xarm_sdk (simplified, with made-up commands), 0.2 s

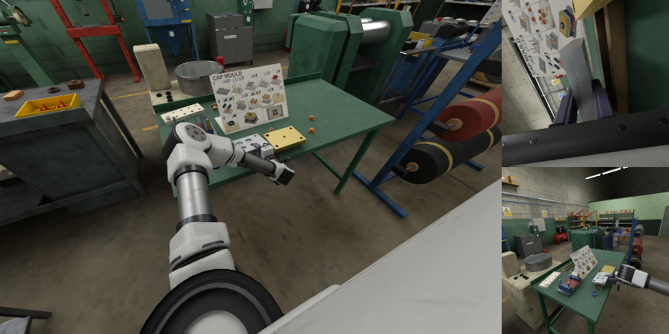R 794 -327 66, 98 0 -20, -20 -1 -98, 22. Base. Head -26 47. Camera 243 -35 605, 62 -30 -73, -43 -90 0
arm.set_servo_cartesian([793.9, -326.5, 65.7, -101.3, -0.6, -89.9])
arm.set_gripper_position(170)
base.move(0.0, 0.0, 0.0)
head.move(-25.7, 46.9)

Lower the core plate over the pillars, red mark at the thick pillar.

arm.set_servo_cartesian([792.8, -326.4, 69.2, -99.3, 0.1, -89.9])
arm.set_gripper_position(0)
